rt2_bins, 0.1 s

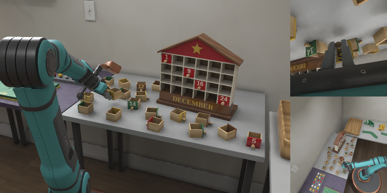R 483 141 63, 64 -11 -76, 17 99 1, 13. Base. Camera -515 -685 671, 77 47 -43, 52 -85 1

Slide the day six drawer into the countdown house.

0 131 111 135 128 129 129 235 128 128 128
